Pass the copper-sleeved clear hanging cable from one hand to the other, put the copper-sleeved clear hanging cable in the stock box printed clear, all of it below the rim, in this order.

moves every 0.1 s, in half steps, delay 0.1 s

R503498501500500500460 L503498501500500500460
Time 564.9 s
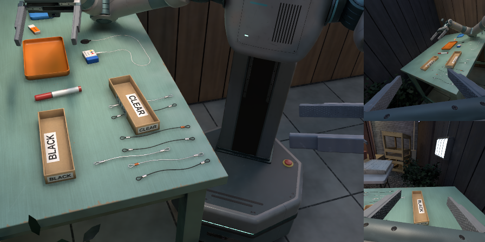C540 R421631477510531405400504491128e437664603 L558613388409529530538524590128e656646423

R511498499503498501460 L497508511502496495460
R527502495507494505460 L485522526503488489460
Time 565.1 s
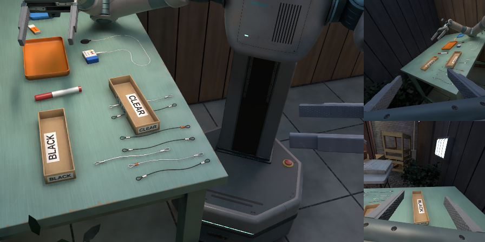C540 R422631477510531405400504491088e437664603 L558613388409529530537523590095e656646423

R549506489515486508460 L470542546506478478460
R569508485522480511460 L458560564508468468460
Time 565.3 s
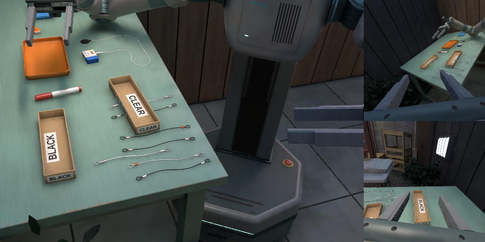C540 R424632476512534407401502488050e436662602 L556616391409533526534520592058e658647424

R586512483527476512486 L451574577510462460466
R596514480531474515500 L446582584511458458500
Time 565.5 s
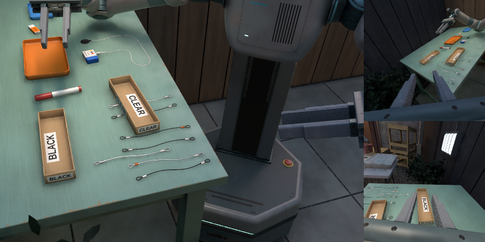C540 R429632475515539409401501484036e434660602 L553620395411540520529516594032e660648425

R602516478534472516500 L445584587512456455500
R605516479535470518500 L444584590512456455500
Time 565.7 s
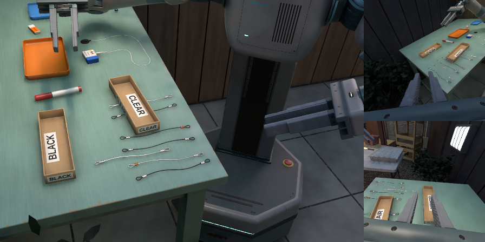C540 R436634473519548414403498477036e431654600 L548627401414550511519510598024e662648426

R605516479535470518500 L447584590514456454500e448474480
R603516480535470518500 L448582592514456454500
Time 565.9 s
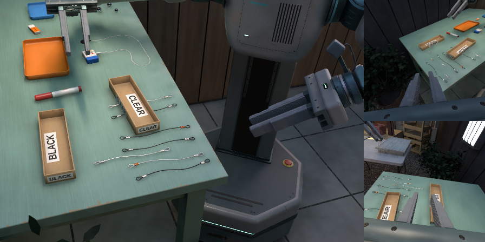C540 R445635471524557421405496469036e426646597 L543634409421561503508505600024e662646425

R603516480534470516500 L448582592512456455500
R603514480534470516500 L450582591512456455500
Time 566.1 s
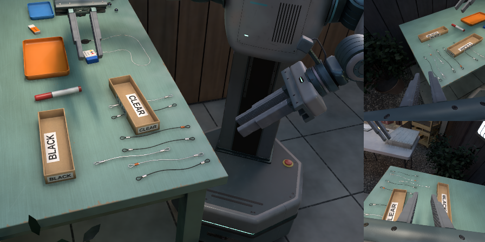C540 R453637470527565429408495461036e422636592 L539641416429570496496501600024e656644423

R601514481534470516500 L450582593512456455500
R602514483534470516500 L452582592512456455500
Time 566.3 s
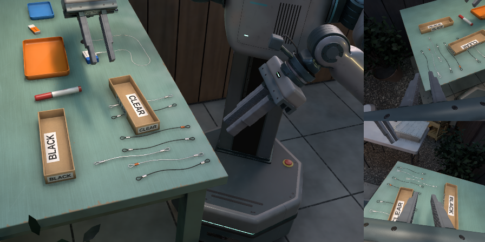C540 R461638468529573438412495453036e418625586 L534648423439579491484499599024e648642421

R598512483534472516500e492342393 L452588579510460460500e367468498
R592510484531474515500 L451596561508468468500e392478502
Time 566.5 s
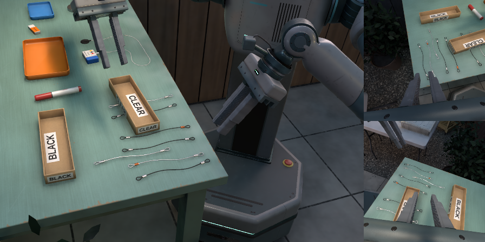C540 R469639466530580448416496445036e416611579 L530655430451586487472499596024e637640420

R579508486525478512500 L457594535506478478500
R565506490521482509500 L466580514
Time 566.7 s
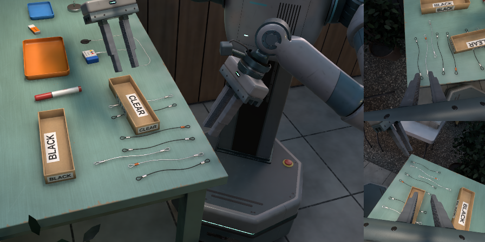C540 R476640465530585457421498439036e416599570 L526663435460590485463500593024e627637420

R545502494512486505500 L480556504502496495500
R524500498506492503500 L489530501
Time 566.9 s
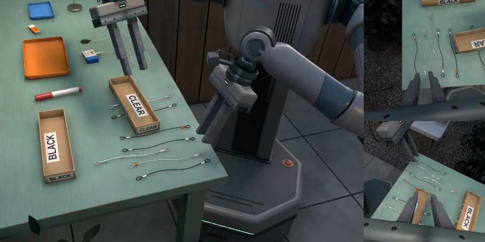C540 R481641464530588464424499435036e417590562 L523670436464592485460500592024e622638420

hold
R503498501
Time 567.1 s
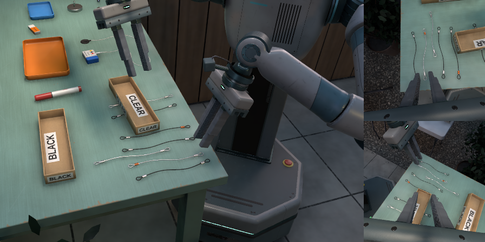C540 R482641464530589466425500434036e417587559 L522672436465592485460500592024e621640421

hold
hold
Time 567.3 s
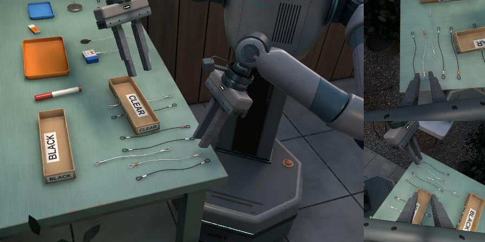C540 R482641464530589466425500434036e418586559 L522672436464592484460500592024e621640421

hold
L503498501
R504496503 L503496501
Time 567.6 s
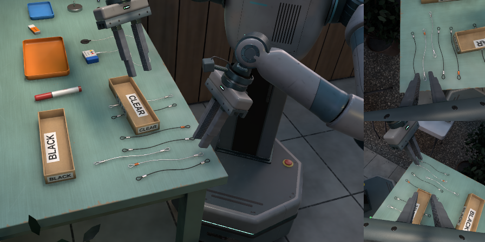C540 R482641463530589466425500434036e418586558 L522672436464592484460500592024e621640421

L505496502
hold
R504496503
